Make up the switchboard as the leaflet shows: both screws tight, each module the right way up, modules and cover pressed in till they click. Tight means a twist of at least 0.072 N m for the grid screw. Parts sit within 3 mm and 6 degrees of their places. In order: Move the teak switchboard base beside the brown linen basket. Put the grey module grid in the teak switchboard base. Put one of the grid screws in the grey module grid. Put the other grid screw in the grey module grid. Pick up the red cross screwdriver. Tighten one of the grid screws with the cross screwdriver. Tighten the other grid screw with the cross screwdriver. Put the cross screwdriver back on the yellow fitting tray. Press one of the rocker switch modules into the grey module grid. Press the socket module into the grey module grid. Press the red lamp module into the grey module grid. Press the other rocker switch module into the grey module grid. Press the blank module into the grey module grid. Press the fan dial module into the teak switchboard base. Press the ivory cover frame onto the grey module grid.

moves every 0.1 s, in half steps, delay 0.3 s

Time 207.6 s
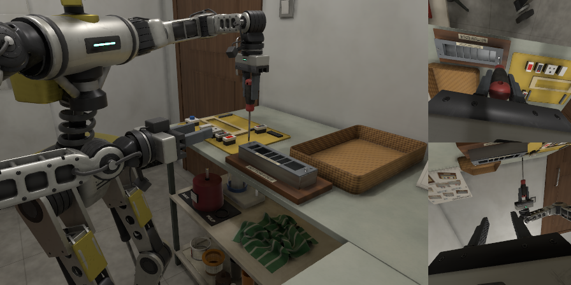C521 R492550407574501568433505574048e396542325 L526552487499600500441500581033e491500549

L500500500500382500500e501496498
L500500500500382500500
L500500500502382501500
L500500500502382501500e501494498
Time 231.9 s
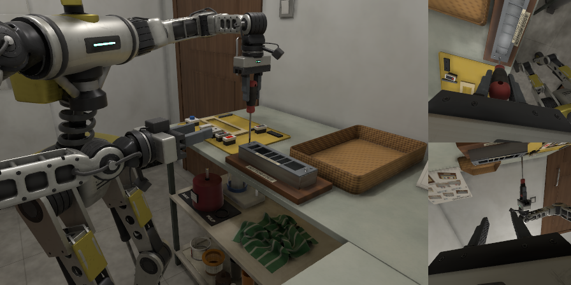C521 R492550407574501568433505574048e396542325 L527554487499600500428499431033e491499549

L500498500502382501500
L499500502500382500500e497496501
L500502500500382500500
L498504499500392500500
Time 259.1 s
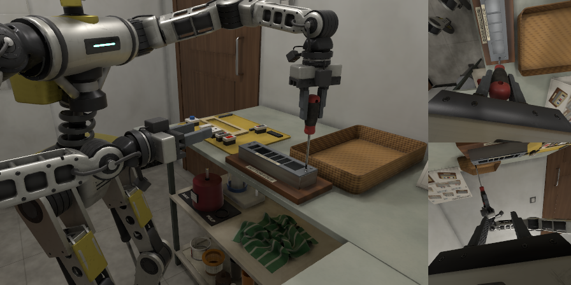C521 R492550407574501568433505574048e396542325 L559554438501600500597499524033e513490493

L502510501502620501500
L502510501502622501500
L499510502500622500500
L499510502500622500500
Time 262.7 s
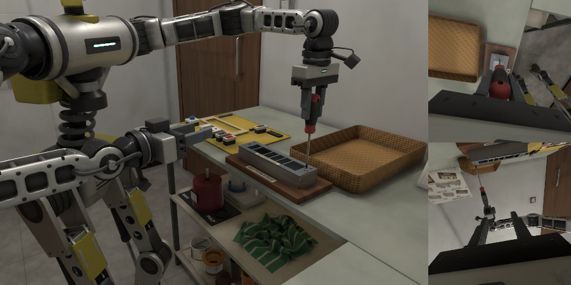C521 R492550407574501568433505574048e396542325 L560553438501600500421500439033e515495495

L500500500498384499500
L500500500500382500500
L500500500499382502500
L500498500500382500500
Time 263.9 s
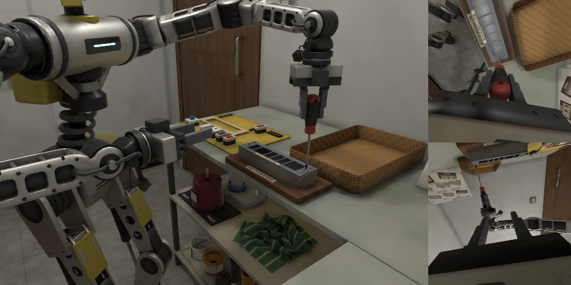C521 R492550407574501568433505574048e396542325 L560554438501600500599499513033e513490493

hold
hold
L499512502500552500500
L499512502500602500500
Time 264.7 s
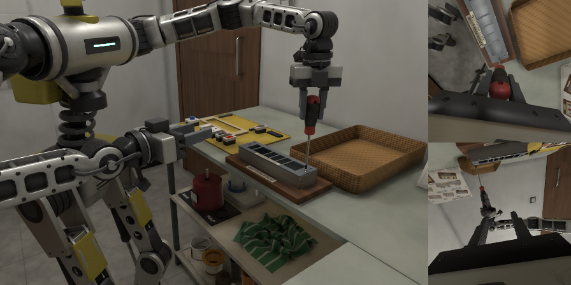C521 R492550407574501568433505574048e396542325 L559554438501600500599499489033e514491493

L501510503500622500500
L502510501500622500500
L500510500502622501500
L500510500500622500500e501506503
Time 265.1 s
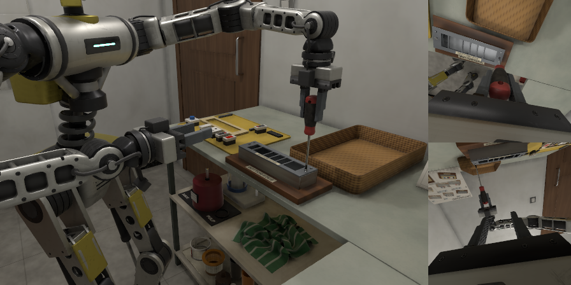C521 R492550407574501568433505574048e396542325 L559554438501600500553500415033e514493494

L499510502500624500500
L500510500500624500500
L502510501502622501500
L502510501502622501500
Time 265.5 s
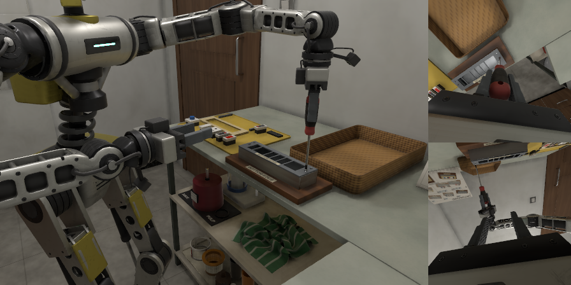C521 R492550407574501568433505574048e396542325 L559554438500600500467500405033e514495494

L499510502500624500500
L499512502500624500500
L502512501500622500500
L502512501502622501500
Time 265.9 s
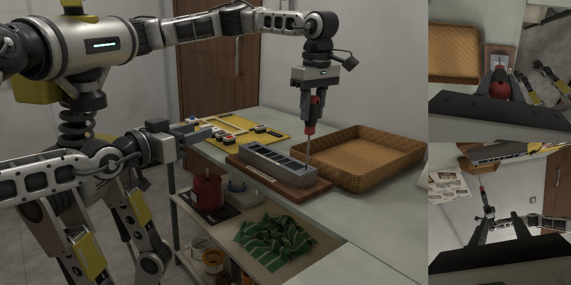C521 R492550407574501568433505574048e396542325 L559554438500600500406500467033e515496494

L502512501502622501500
L502512501500622500500e501506503
L501512503500624500500e501502503
L500510500500614500500
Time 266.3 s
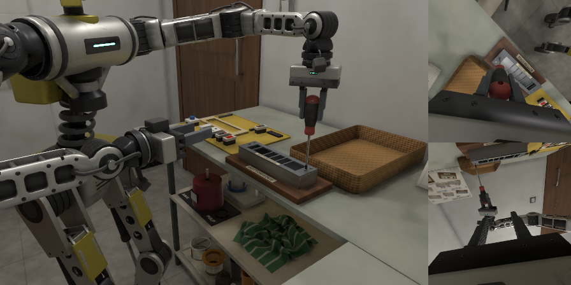C521 R492550407574501568433505574048e396542325 L559554438501600500416501553033e515498495

L500502500
L500496500500500500500
L500494500500442500500
L500494500500402500500
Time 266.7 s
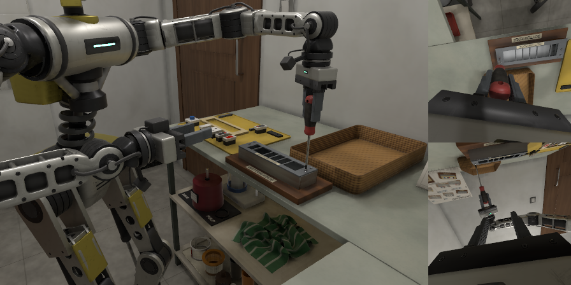C521 R492550407574501568433505574048e396542325 L559555438501600500487500599033e515498495

L500498500500386500500
L502500501498382499500
L500500500498382499500
L499500502500382500500
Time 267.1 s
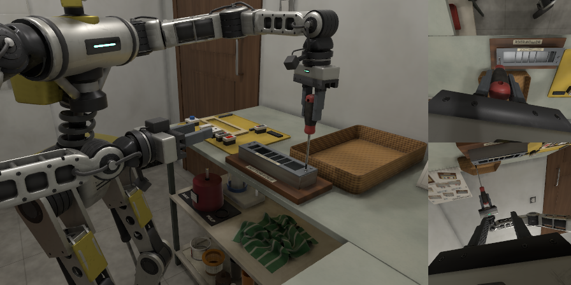C521 R492550407574501568433505574048e396542325 L559554438501600500455500589033e515497495

L500500500500382500500
L500498500498382499500e497486501
L500498500498382499500
L500498500500382500500
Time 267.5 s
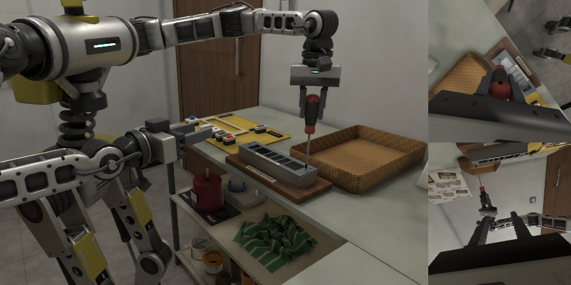C521 R492550407574501568433505574048e396542325 L559554438501600500403501522033e515497495

L500502500500384500500
L500500500498384499500
L500500500498382499500
L500498500500382500500
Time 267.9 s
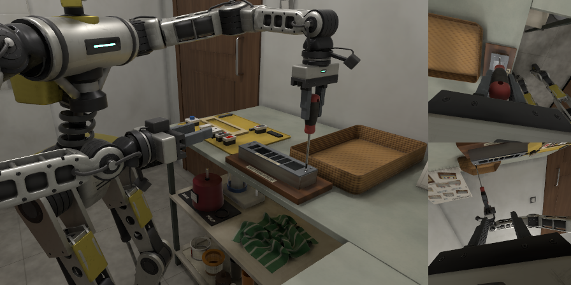C521 R492550407574501568433505574048e396542325 L560554438501600500421501439033e514495494

L500498500500382500500
L500500500500382500500
L498502499500382500500e498488493
L498500499498382499500
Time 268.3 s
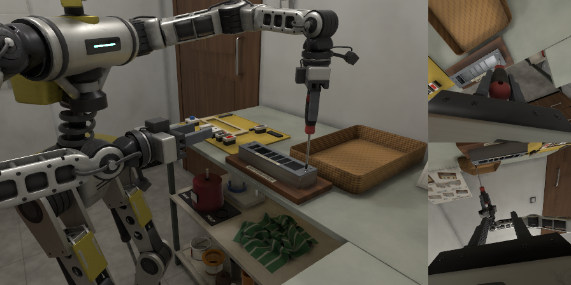C521 R492550407574501568433505574048e396542325 L560554438501600500496500400033e514494494

L500500500498382499500
L501500503499382502500
L500500500499382502500
L501504498500390500500
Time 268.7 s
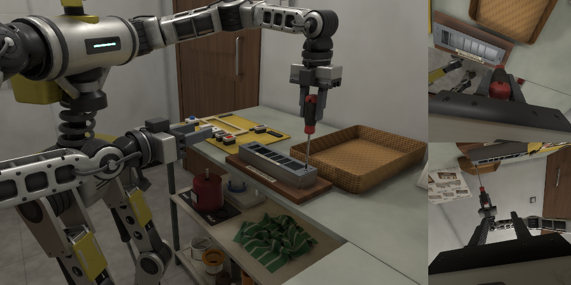C521 R492550407574501568433505574048e396542325 L559554438501600500567500426033e514492494

L500508500500430500500
L499512502
hold
L500512500
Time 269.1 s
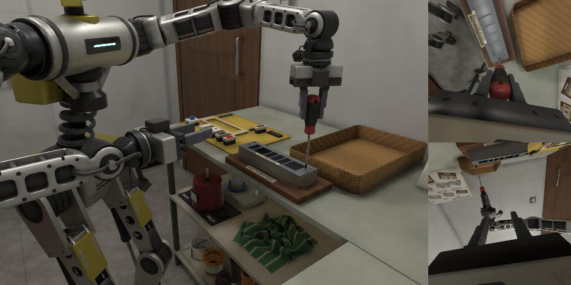C521 R492550407574501568433505574048e396542325 L560554438500600500600500504033e514490493

hold
hold
L499512502500550500500
L500512500500600500500
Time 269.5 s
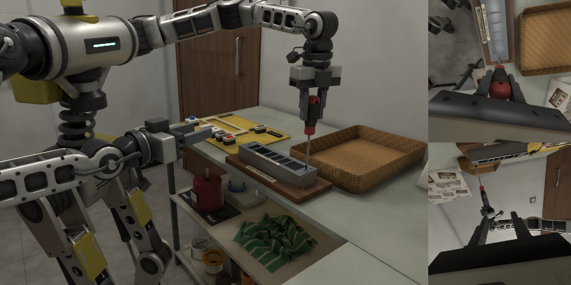C521 R492550407574501568433505574048e396542325 L560555438500600500597500525033e514490493

L500512500502622501500e499506502
L500512500502624501500
L500512500500622500500
L501512503500622500500
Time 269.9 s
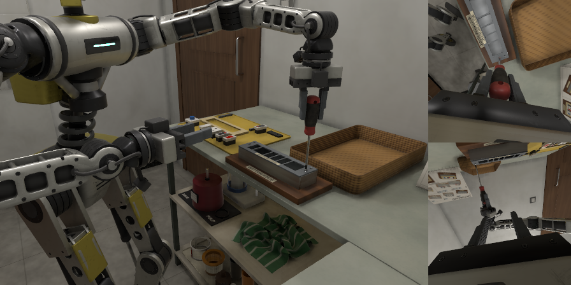C521 R492550407574501568433505574048e396542325 L559555438501600500599499490033e514491493

L501512503500624500500
L502512501500624500500
L502512501502624501500
L500512500500622500500
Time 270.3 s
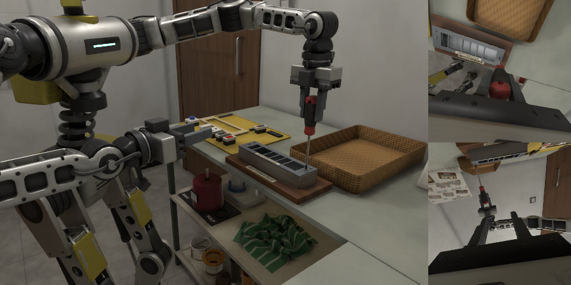C521 R492550407574501568433505574048e396542325 L559555438501600500554500416032e514493494

L500512500501622498500
L500512500500624500500
L502512501500624500500
L502512501500624500500e501506503
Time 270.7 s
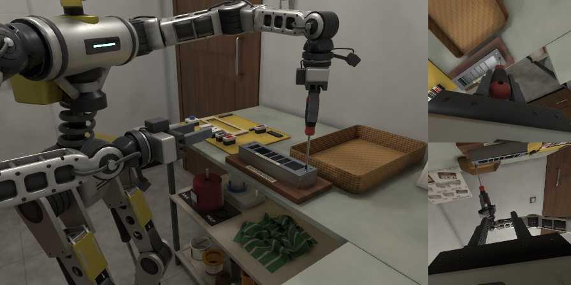C521 R492550407574501568433505574048e396542325 L559555438500600500468500405032e514495494

L502512501500624500500
L502512501500622500500
L500512500500622500500
L500512500500624500500
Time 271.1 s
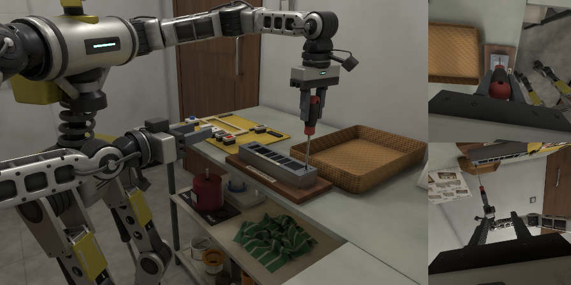C521 R492550407574501568433505574048e396542325 L559555438501600500406500467032e515496494

L500512500500624500500
L502512501500622500500
L502512501500622500500
L502510501502614501500
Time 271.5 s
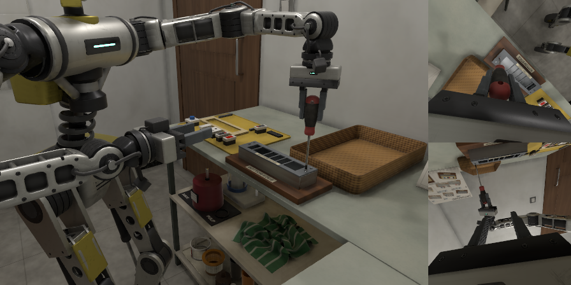C521 R492550407574501568433505574048e396542325 L559555438501600500415501553032e515497495

L500504500
L500496500500500500500
L499496502498442499500e499486504
L499496502498402499500
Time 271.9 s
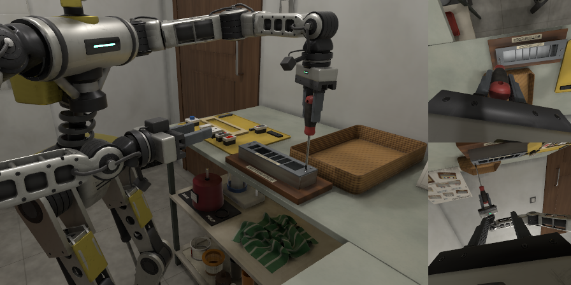C521 R492550407574501568433505574048e396542325 L559555438501600500486500599032e515499495

L500496500500386500500
L501498498500384500500
L500500500500382500500
L500500500498382499500
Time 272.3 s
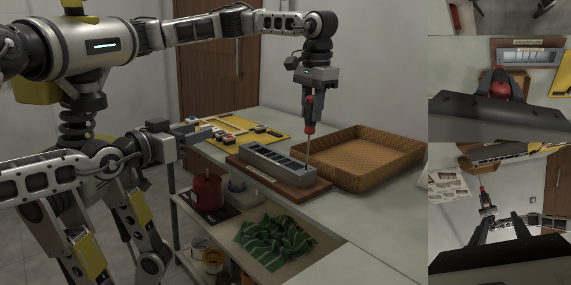C521 R492550407574501568433505574048e396543325 L559554438501600500455500589033e515497495

L500500500498382499500
L500500500498382499500
L500500500500382500500
L500498500500382500500
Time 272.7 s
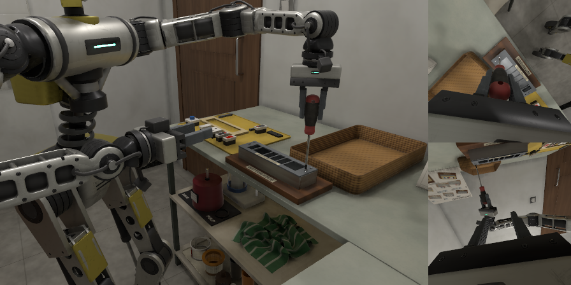C521 R492550407574501568433505574048e396542325 L559554438501600500402500522033e515496495

L500498500500382500500e500490496
L500500500498382499500
L500500500498382499500
L500500500500382500500
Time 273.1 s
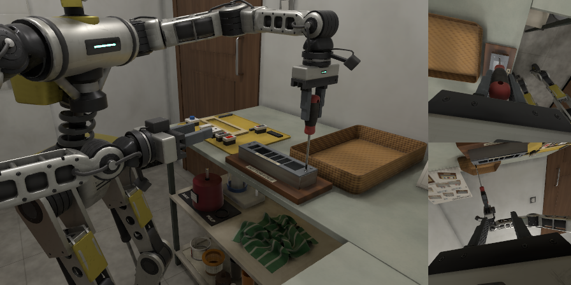C521 R492550407574501568433505574048e396542325 L560554438501600500421501439033e515496494

L500500500500382500500
L500500500500384500500e495484496
L500500500498384499500
L500498500500382500500
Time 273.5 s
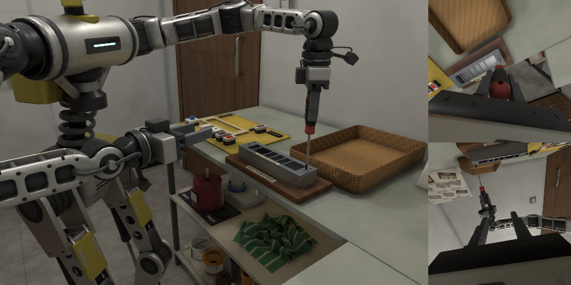C521 R492550407574501568433505574048e396542325 L560554438501600500486500401033e514494494

L500498500500382500500
L500500500500382500500
L500502500498382499500
L500504500498390499500
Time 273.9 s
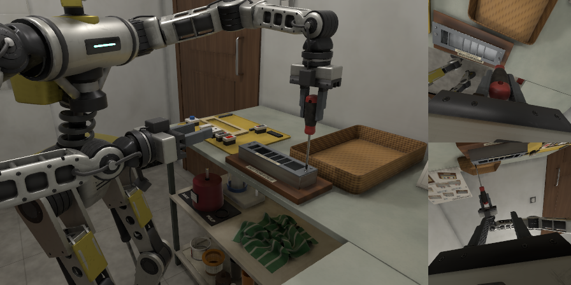C521 R492550407574501568433505574048e396542325 L560554438501600500575500434033e514491493

L499508502500430500500
L500514500500474500500
hold
hold
